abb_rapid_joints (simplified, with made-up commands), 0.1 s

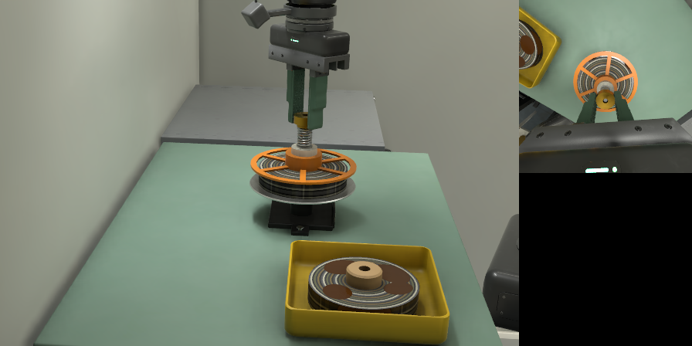R joints -39 18 91 1 70 154, 421 208 150, 0 1 -100, 90 -44 -1, 29. Torso joints 317. Camera 45 1160 441, 40 -85 -34, -90 -43 2
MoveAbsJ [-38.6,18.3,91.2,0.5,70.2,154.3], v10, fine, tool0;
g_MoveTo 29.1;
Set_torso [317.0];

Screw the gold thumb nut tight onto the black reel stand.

MoveAbsJ [-38.6,18.5,91.0,0.7,70.6,166.7], v10, fine, tool0;
g_MoveTo 24.3;
